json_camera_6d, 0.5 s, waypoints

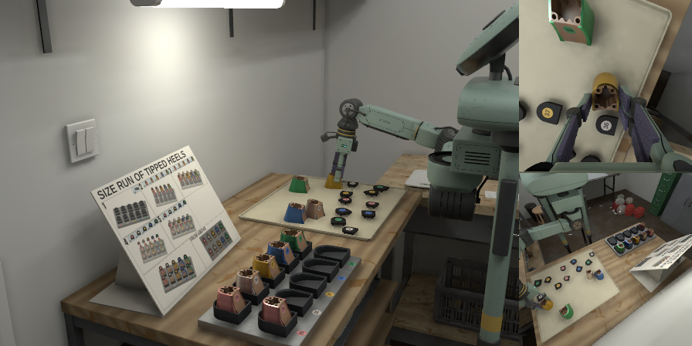R 281 7 1885, -16 94 31, 14 -28 95, 43. Base. Camera 1451, -2 -96 -29
{"arm": {"position": [0.281, 0.007, 1.885], "rotation": [-0.978, -0.191, 0.089, 0.142, -0.285, 0.948], "gripper": 0.043}, "base": [0.000, 0.000, 0.000]}

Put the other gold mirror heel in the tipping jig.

{"arm": {"position": [0.278, -0.048, 1.860], "rotation": [-0.977, -0.193, 0.093, 0.147, -0.284, 0.947], "gripper": 0.031}, "base": [0.000, 0.000, 0.000]}
